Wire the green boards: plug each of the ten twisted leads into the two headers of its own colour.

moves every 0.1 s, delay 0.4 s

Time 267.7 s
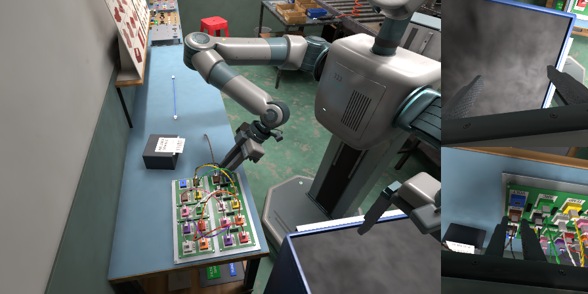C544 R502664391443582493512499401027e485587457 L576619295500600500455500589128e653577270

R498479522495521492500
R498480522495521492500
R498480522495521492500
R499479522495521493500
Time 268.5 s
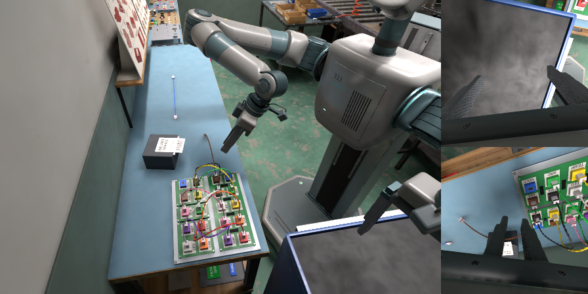C544 R504648404457590505466490406027e486575470 L576619295500600500455500589128e653577270

R489492531495521493500
R483500538495521493500
R477509544495521493500e500517560
R475516547495520492500e503521563
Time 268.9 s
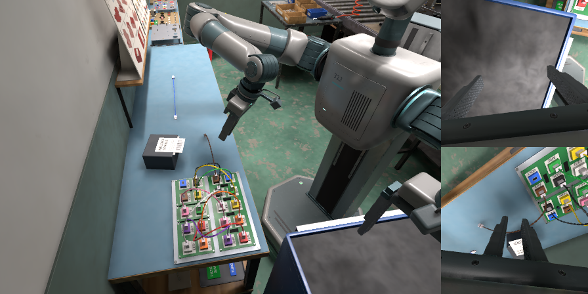C544 R503642411468594509443488419027e486573481 L576619295500600500455500589128e653577270

R476520547495520492500
R480523545495520492500
R483525542495521493500
R485526540495521493500
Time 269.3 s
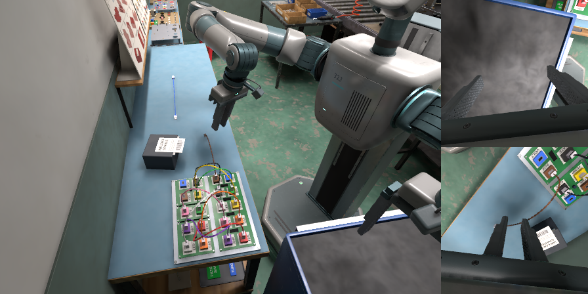C544 R496644425478597510424489436027e487578500 L576619295500600500455500589128e653577270

R486526539495521493500
R487526539495521493500
R489526535496519494500
R491528528496515495500
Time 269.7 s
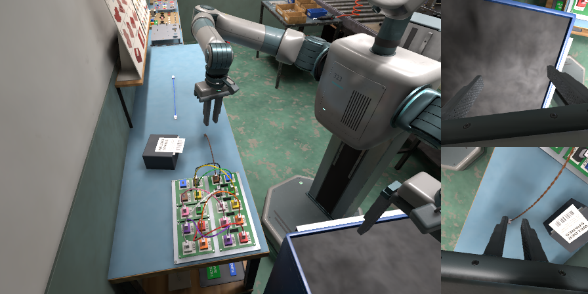C544 R490652439489599507410494457027e490587519 L576619295500600500455500589128e653577270

R494526520498510496500
R497522511499506498500
R499515505
hold
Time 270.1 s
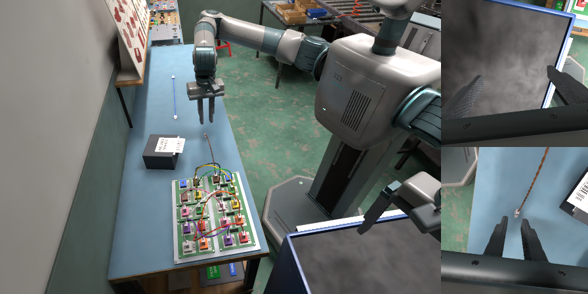C544 R486661451498600503402499478027e496595534 L576619295500600500455500589128e653577270

hold
R501500501
hold
hold
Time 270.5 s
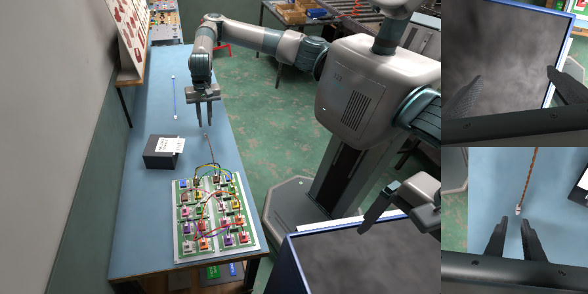C544 R485668454501600502401501483027e498598537 L576619295500600500455500589128e653577270

R499502497501498498500
R498505493503497497500
R498511489504496496500
R499517487504496496500
R501520489503496497500
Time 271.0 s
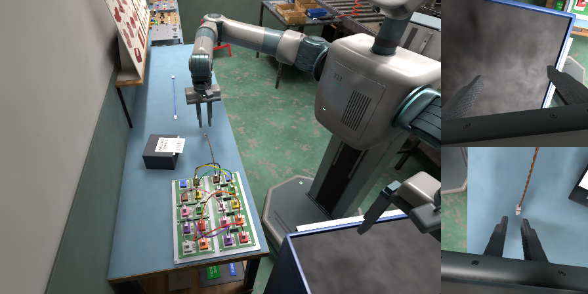C544 R485668454501600502401501483027e497599537 L576619295500600500455500589128e653577270

R502519492
R502514497
R502509499
R501505501
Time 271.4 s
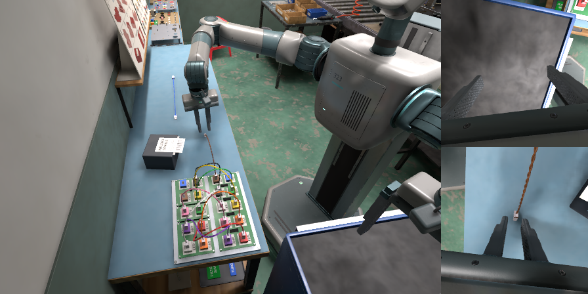C544 R484673450506600507403507478027e493600529 L576619295500600500455500589128e653577270

hold
hold
hold
R501499500500500500473
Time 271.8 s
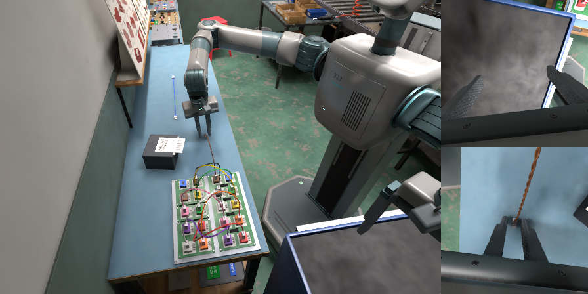C544 R485677449506600508403508478027e492602528 L576619295500600500455500589128e653577270

hold
hold
hold
R500499501
hold
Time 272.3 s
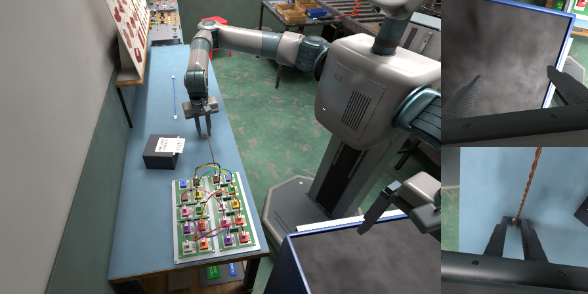C544 R485678449506600508403508477011e492602528 L576619295500600500455500589128e653577270

hold
R501495500
R501490499499500500500
R500481492497501499500
R499474484495502498500
R497469469491503497500
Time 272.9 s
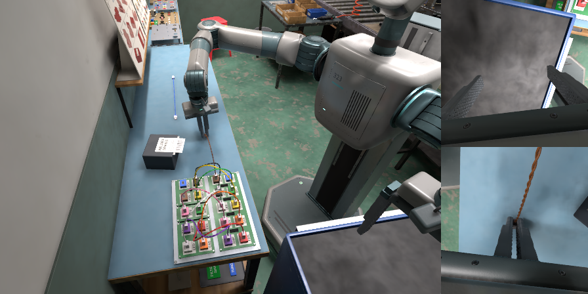C544 R485677449506600508403508478008e492602528 L576619295500600500455500589128e653577270

R495467457487503496500
R493467447484504495500e493491482
R492469442482504494500
R489474440481505494500
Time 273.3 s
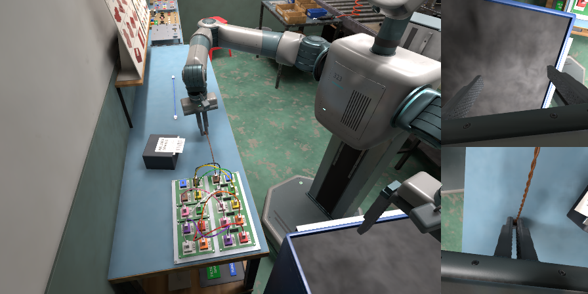C544 R484670444508600502403508479008e492600526 L576619295500600500455500589128e653577270

R487480440480505494500
R483487440479505493500
R481492440479505493500
R479495440479505493500
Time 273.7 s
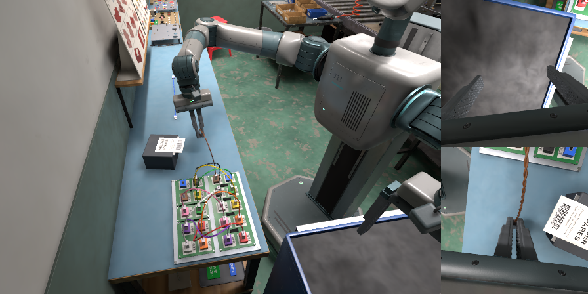C544 R481660425514598483402511482008e489598520 L576619295500600500455500589128e653577270

R479497439479506494500
R483501440482505495500
R487506441486504496500
R493513444491503498500e493516461
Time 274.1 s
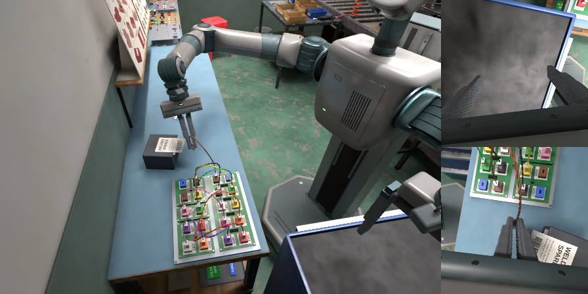C544 R474656405520589460402515484008e486603513 L576619295500600500455500589128e653577270

R498518448494502499500
R502522458
R504522469
R504518482
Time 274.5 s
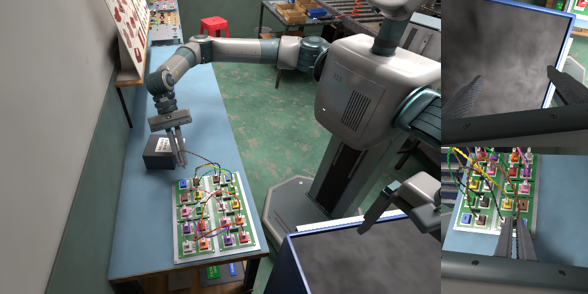C544 R468658384522580444403518486008e484610502 L576619295500600500455500589128e653577270

R502512491
R502506497
hold
hold
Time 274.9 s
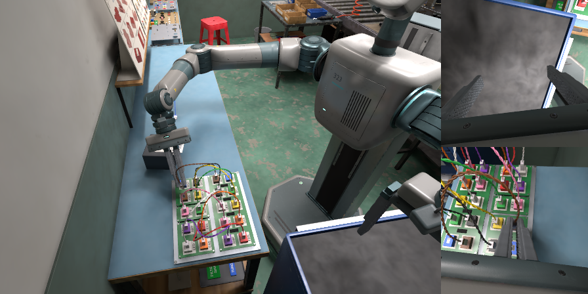C544 R469665372522578442402517486008e482614492 L576619295500600500455500589128e653577270

hold
R500503501
R500506501
R500508501501500501500
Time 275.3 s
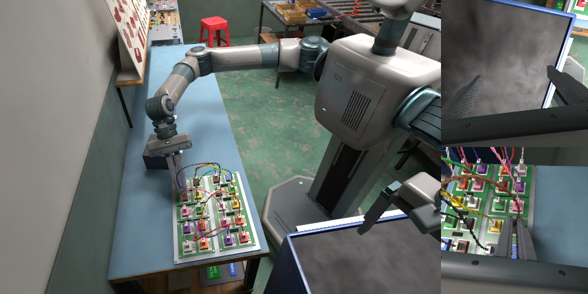C544 R469667371522578442402517487008e482615491 L576619295500600500455500589128e653577270

R500507501
R499505498
R499503496
R499503496497500504500
R500503498494500508500
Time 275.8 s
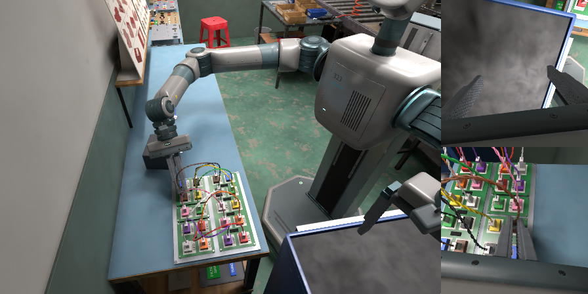C544 R469669371521579442402517487008e482616491 L576619295500600500455500589128e653577270

R501502500491500512500
R501502501490500513500
R501504500
R501506500497500505500
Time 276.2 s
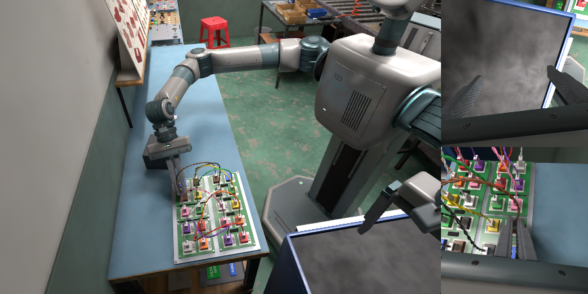C544 R469670370520579441402515486008e482616491 L576619295500600500455500589128e653577270

R501507500
R501508500
hold
R501507500
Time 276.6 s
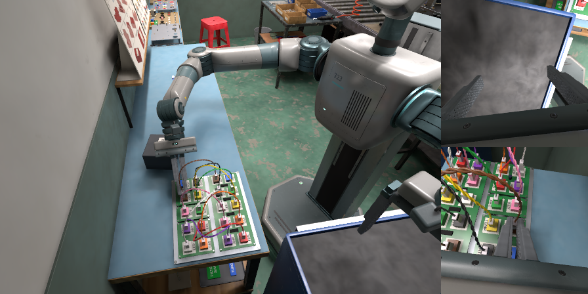C544 R469670370511574434401501486008e483618497 L576619295500600500455500589128e653577270

hold
R501507500
hold
hold
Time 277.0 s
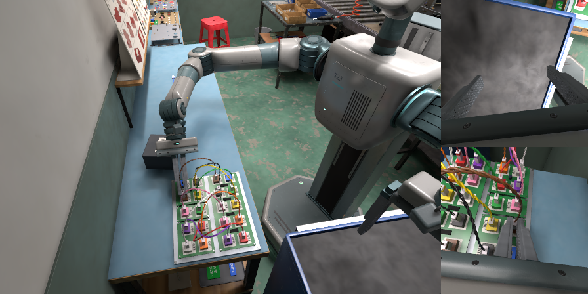C544 R469670370510574434401500486008e484618498 L576619295500600500455500589128e653577270

R501511499
R501515498
R501516498
hold
R500509499
R500504500501500500500
R500501501
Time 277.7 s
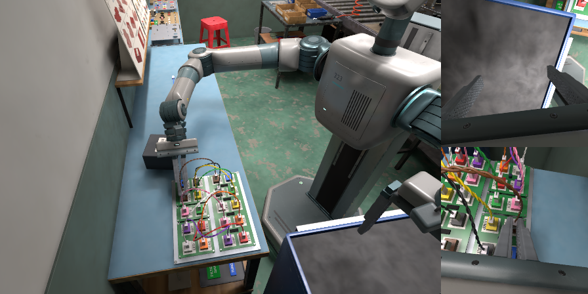C544 R469671370510574433401500486008e484619498 L576619295500600500455500589128e653577270

R500499501
R500498501
hold
hold
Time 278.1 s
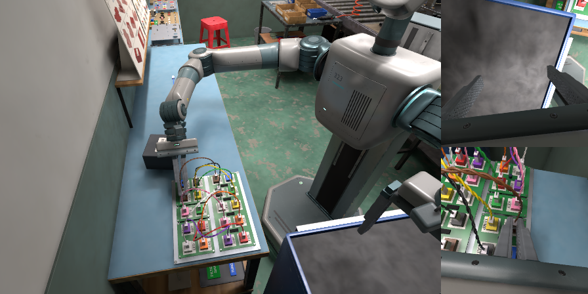C544 R469671370510574433401500485008e484619498 L576619295500600500455500589128e653577270

R500498501499500500513
hold
hold
R501499501
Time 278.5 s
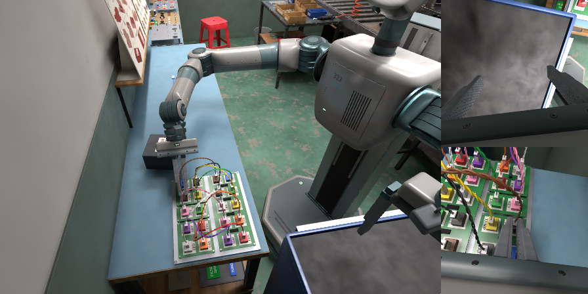C544 R469671370510574434401500485008e484619498 L576619295500600500455500589128e653577270

R501498502
R500495505
R499488511500500500506
R498478519e501485516
R497467529e502480523
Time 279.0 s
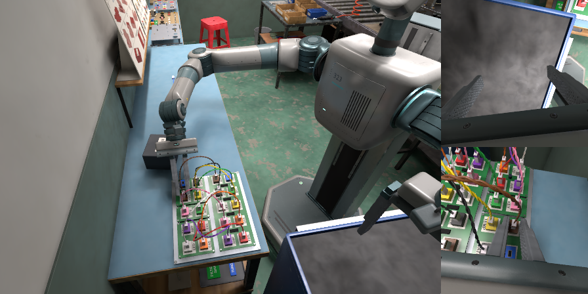C544 R469671370510574433401500485021e484619498 L576619295500600500455500589128e653577270

R495458537e505479532
R495453542
R494451545500500500500
R494457547
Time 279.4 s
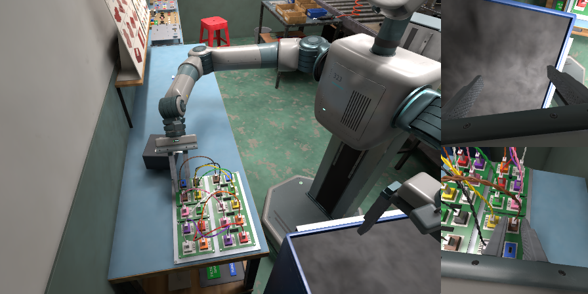C544 R469666374510574433401500485027e484615503 L576619295500600500455500589128e653577270

R494467550499500500500
R496483553497500499500
R497499557496500499500
R498513560495500499500
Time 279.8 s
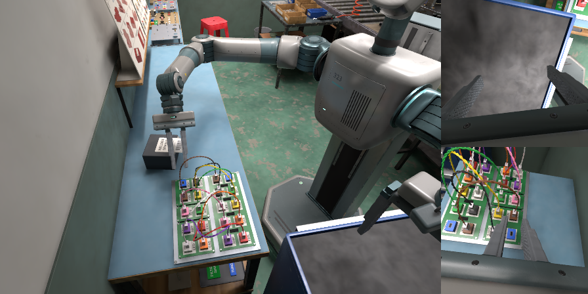C544 R467651388509574433401500486027e487608516 L576619295500600500455500589128e653577270

R497519561494500499500
R497523562494499499500
R497523562494499499500
R498523562494500499500
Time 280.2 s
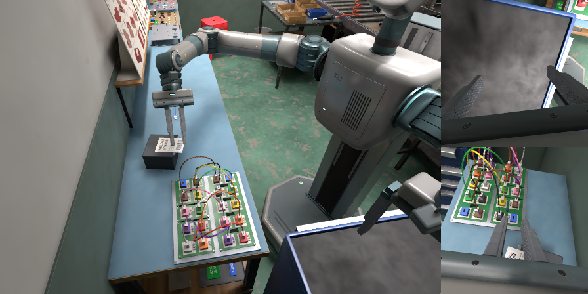C544 R466646406509572431401500486027e495609533 L576619295500600500455500589128e653577270

R498523562494500499500
R498523562494500499500
R497522562494500499500
R494520562494500499500
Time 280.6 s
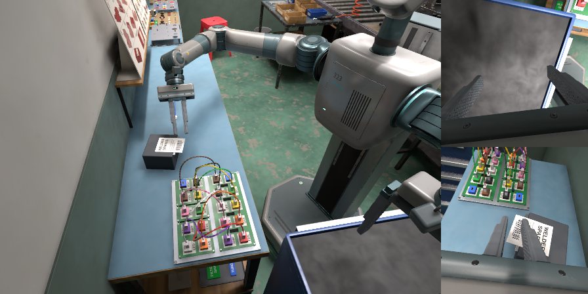C544 R465654427511566426401499486027e507613550 L576619295500600500455500589128e653577270

R489517562
R483512561497500499500
R477507560
R474504560
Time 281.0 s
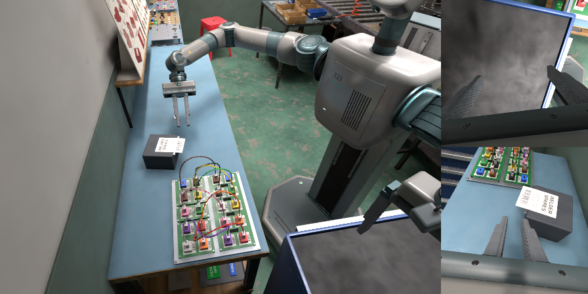C544 R464662449511560421401500486027e519613562 L576619295500600500455500589128e653577270

R472503559
R474505553
R479509542e492502494
R486512527
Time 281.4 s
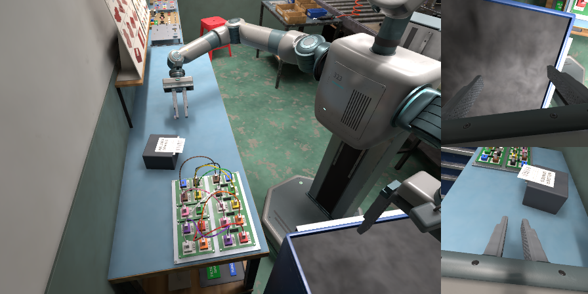C544 R458666470511557419401500486027e524612566 L576619295500600500455500589128e653577270

R492512512
R497509503
hold
R501502499
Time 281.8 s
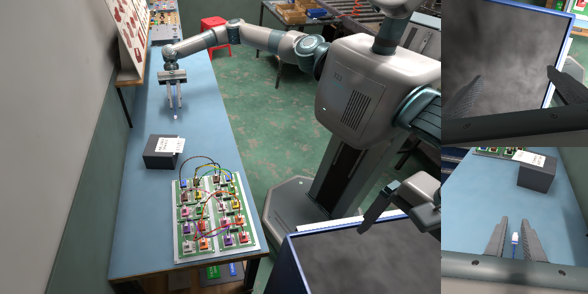C544 R450668487512557419401500486027e522613564 L576619295500600500455500589128e653577270

hold
hold
R501499500
hold
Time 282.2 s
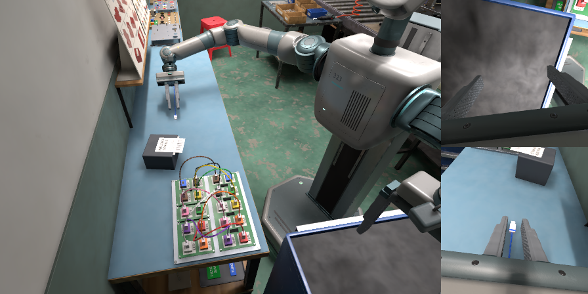C544 R448671489512557419401500486027e521614564 L576619295500600500455500589128e653577270

hold
R501498499
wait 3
R502504497
R503510495
R503516493
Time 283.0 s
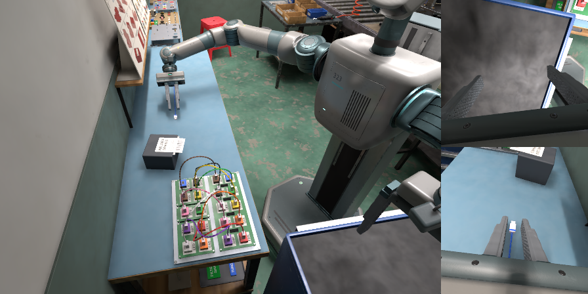C544 R448672489512557419401500486027e521614564 L576619295500600500455500589128e653577270

R503519492
R502516494
R502511496
R501505499500501501500
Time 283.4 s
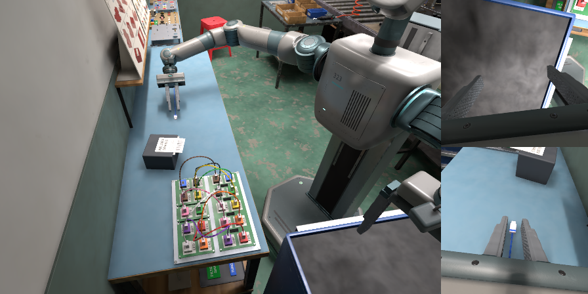C544 R449674487512557419401500486027e521615563 L576619295500600500455500589128e653577270

hold
R501499500
hold
hold
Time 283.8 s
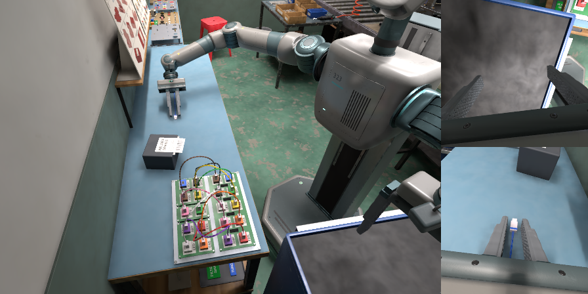C544 R449679486511557419401500486027e520616562 L576619295500600500455500589128e653577270

R501499499500500500473
hold
hold
R501499500
hold
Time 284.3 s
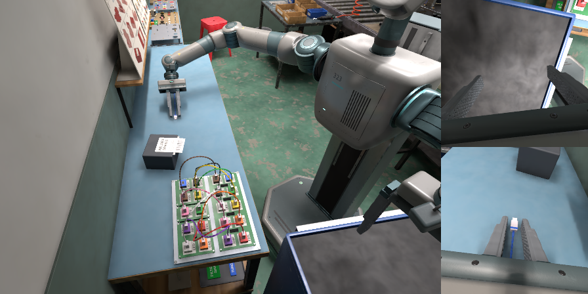C544 R449679486511557419401500487013e521616563 L576619295500600500455500589128e653577270

hold
R501494500
R503489499501500500500
R508480496503501498500
R515474491505503495500
R524471484509506492500
R533471479512508490500
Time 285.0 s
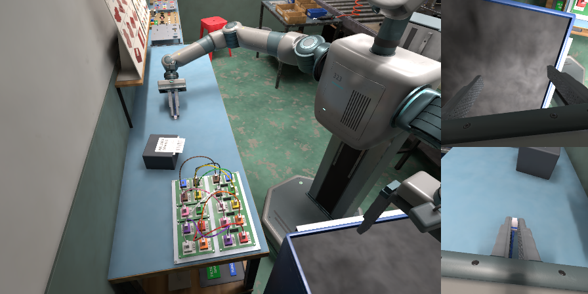C544 R449678485511558419401500487013e521616563 L576619295500600500455500589128e653577270

R540472475514510488500
R542473474515511487500
R542473472515511486500
R540474472515511485500
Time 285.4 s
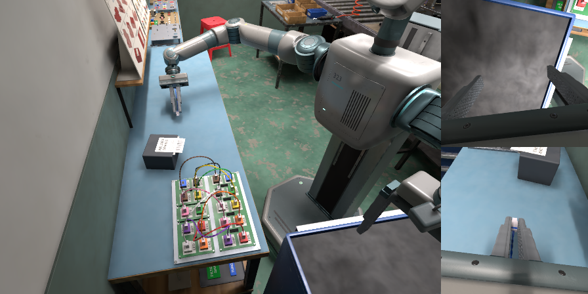C544 R456670481511564424401509493013e525611567 L576619295500600500455500589128e653577270

R535477470515511485500
R528480469516511485500
R521484467516511486500
R515486466516511486500
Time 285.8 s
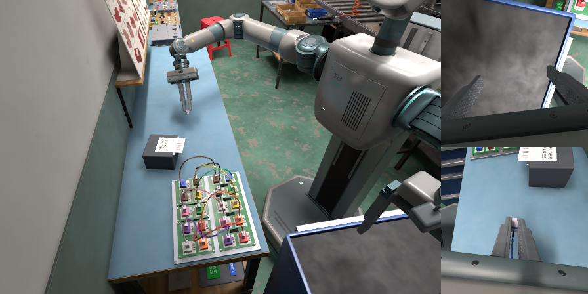C544 R469661471513575435403524508013e527608568 L576619295500600500455500589128e653577270

R512488465516511486500e460500462
R511488465516511486500
R511488465516511486500
R511488465516511486500
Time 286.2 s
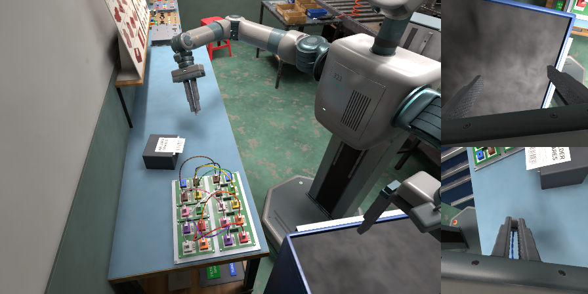C544 R477655460519583447411537526013e518609561 L576619295500600500455500589128e653577270

R511488465516511486500
R511488465516511486500
R511488465516511487500
R511488465516511487500
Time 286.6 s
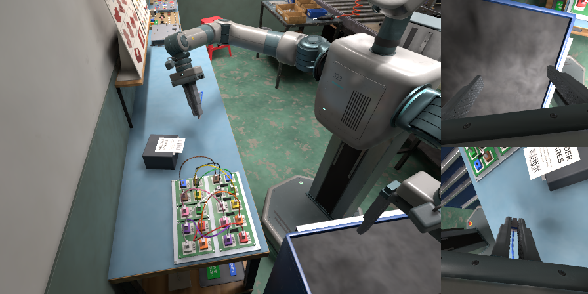C544 R480651448528587460423545545013e505608547 L576619295500600500455500589128e653577270

R511488465516511487500e475489447 Le499500500
R511488465516511486500e478489446
R511488466515511486500e481489447
R511488466515511486500
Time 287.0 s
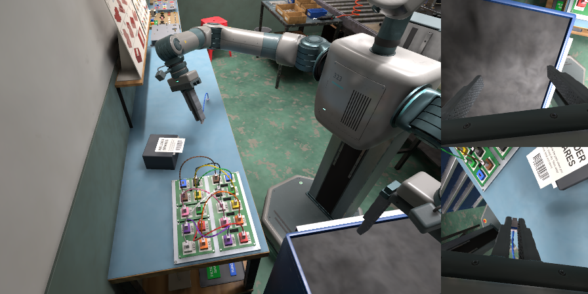C544 R483647436538588472437547563013e493606530 L576619295500600500455500589128e653577270

R511489466515511487500
R511489465516511487500
R511489465516511487500
R512492465515510487500
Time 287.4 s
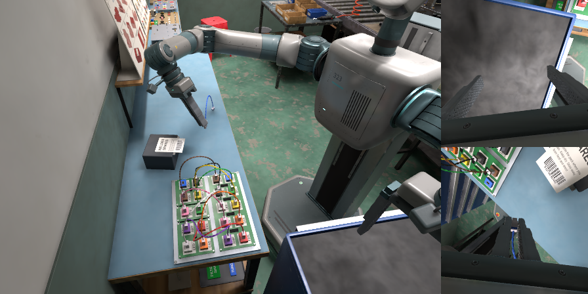C544 R487644424550585482454543578013e486602513 L576619295500600500455500589128e653577270

R515501466514510488500
R519512467512509489500
R525526467510507491500
R528535468508506493500
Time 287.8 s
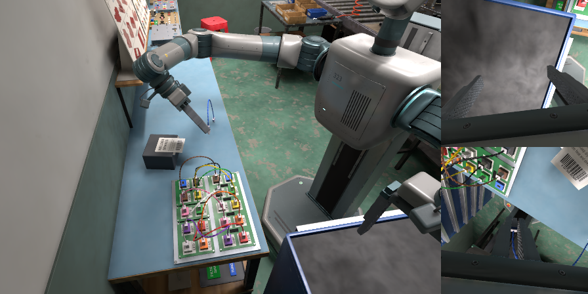C544 R490640411562578490471533590013e482600495 L576619295500600500455500589128e653577270

R528538472506505498500
R524536477505505504500
R519528483504504511500
R515522488504503517500
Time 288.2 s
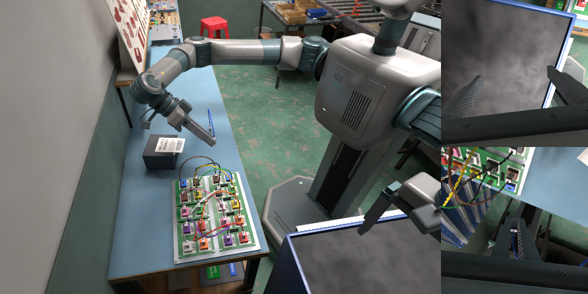C544 R497647400570571495483524596013e481604483 L576619295500600500455500589128e653577270

R511518491503502520500
R509517494503501521500e501481493
R506518496502501517500 Le497503499
R504519498502501512500
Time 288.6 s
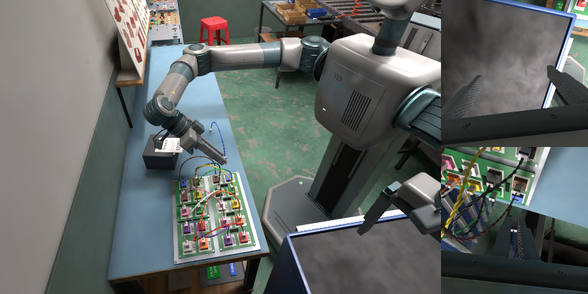C544 R504658392563578496486516598013e481607478 L576619295500600500455500589128e653577270

R502516499501501507500
R501514501
hold
hold
